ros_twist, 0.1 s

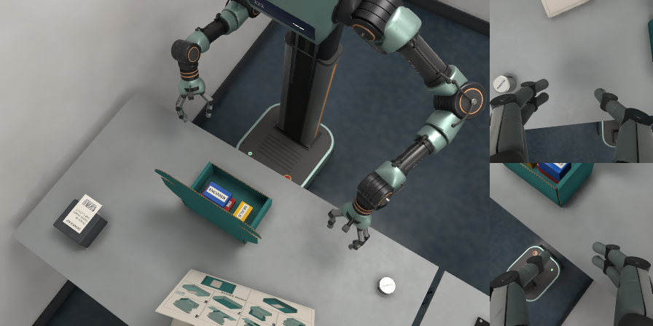R 380 -155 132, 35 33 -88, 71 -70 3, 64, tips 0 -41 145, 12 40 147, -12 40 147. L 426 478 137, 37 1 -93, -9 -100 -5, 69, tips 0 44 145, 12 -42 147, -12 -43 147. Base. Camera 807 449 1390, -28 -26 -92, -62 79 -3

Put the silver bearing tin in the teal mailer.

right_twist: {linear: {x: 0.000, y: 0.000, z: 0.000}, angular: {x: 0.00, y: 0.00, z: 0.00}}
right_gripper: {position: 0.064}
right_thumb: {thumb_x: 0.000, thumb_y: 0.000, thumb_z: 0.000}
right_index: {index_x: 0.000, index_y: 0.000, index_z: 0.000}
right_middle: {middle_x: 0.000, middle_y: 0.000, middle_z: 0.000}
left_twist: {linear: {x: 0.006, y: 0.254, z: -0.035}, angular: {x: -0.04, y: -0.04, z: 0.89}}
left_gripper: {position: 0.070}
left_thumb: {thumb_x: 0.000, thumb_y: 0.000, thumb_z: 0.000}
left_index: {index_x: 0.000, index_y: 0.000, index_z: 0.000}
left_middle: {middle_x: 0.000, middle_y: 0.000, middle_z: 0.000}
cmd_vel: {linear: {x: 0.000, y: 0.000}, angular: {z: 0.00}}
